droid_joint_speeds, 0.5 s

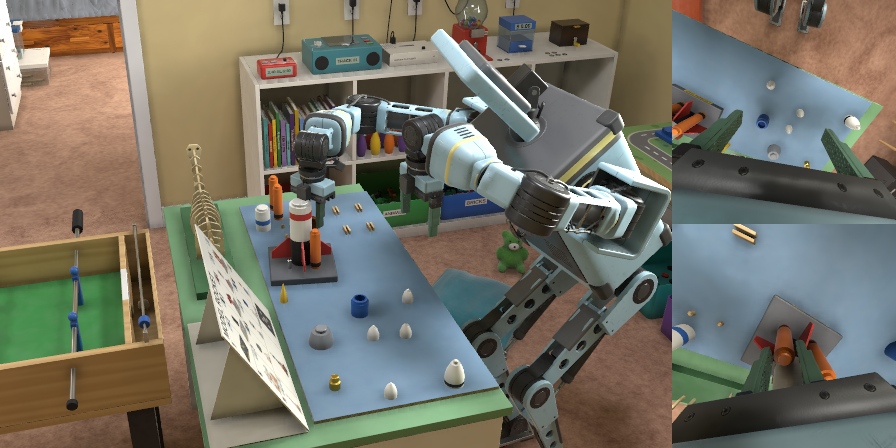R joints 129 46 -89 91 93 -94 20, 575 -275 128, 0 0 -100, -43 90 0, 33. L joints 148 21 -87 100 -67 97 -99, 455 45 261, 0 0 -100, 0 100 0, 110. Torso joints 279. Base. Camera 1272 1357 1096, -37 -79 -48, -91 42 0

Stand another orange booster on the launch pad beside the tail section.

[0.09, 0.00, 0.00, -0.02, 0.06, -0.06, -0.03, 0.61, 0.00, 0.00, 0.00, 0.01, 0.00, 0.00, 0.00, 0.00, 0.002, 0.000, 0.000, 0.000]
